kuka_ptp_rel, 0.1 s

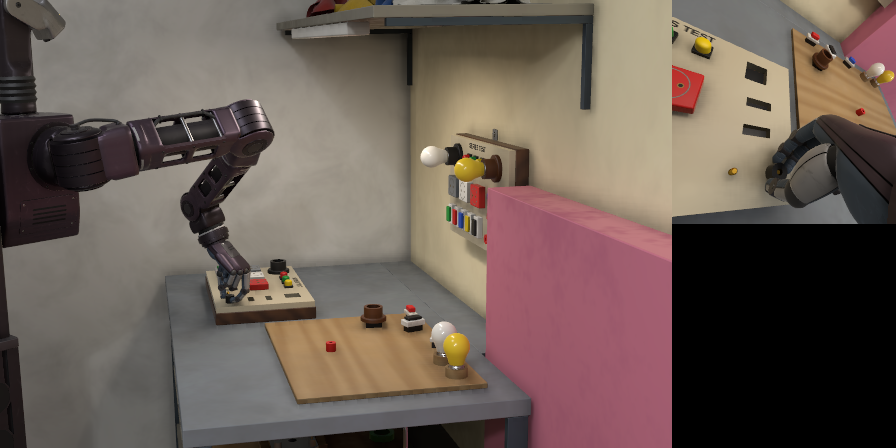R joints 100 20 -132 108 76 -73 160, 442 -86 54, -8 21 -98, 35 -91 -22, 14, tips 13 25 104, 19 53 105, 4 50 104, -8 36 47, -18 35 42. Torso joints 710. Base. Camera -833 -1565 564, 72 67 -18, 68 -74 -2

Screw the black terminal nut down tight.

PTP_REL {A1 0.87, A2 0.48, A3 -1.79, A4 1.58, A5 -4.26, A6 2.97, A7 -7.03}
GRIP(24.3)
SET_thumb({thumb_x -0.3, thumb_y -3.8, thumb_z 0.2})
SET_index({index_x 0.1, index_y 2.7, index_z 0.2})
SET_middle({middle_x 0.0, middle_y 2.6, middle_z 0.2})
SET_ring({ring_x 0.1, ring_y -1.1, ring_z 1.3})
SET_little({little_x -0.3, little_y 0.0, little_z 1.0})
SET_torso({t1 1.7})
